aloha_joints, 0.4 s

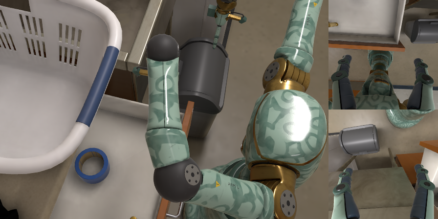R joints 35 109 -3 128 119 -97 -54, 265 -301 970, 1 2 -100, 1 100 2, 83, tips 0 -50 96, 0 49 97. L joints 139 16 -94 88 -51 98 -16, 357 -15 1055, 0 0 -100, 0 -100 0, 83, tips 0 50 96, 0 -49 97. Torso joints 242. Camera 246 402 1819, 11 -44 -89, -97 -26 1
[2.433, 0.275, -1.648, 1.539, -0.896, 1.709, -0.287, 1.00, 0.000, 0.050, 0.096, 0.000, -0.049, 0.097, 0.615, 1.907, -0.046, 2.232, 2.081, -1.687, -0.947, 1.00, 0.000, -0.050, 0.096, 0.000, 0.049, 0.097, 0.242]

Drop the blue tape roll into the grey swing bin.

[2.431, 0.275, -1.648, 1.538, -0.898, 1.708, -0.288, 1.00, 0.000, 0.050, 0.096, 0.000, -0.049, 0.097, 0.840, 1.772, -0.287, 2.221, 2.013, -1.652, -0.905, 1.00, 0.000, -0.049, 0.096, 0.000, 0.049, 0.097, 0.242]
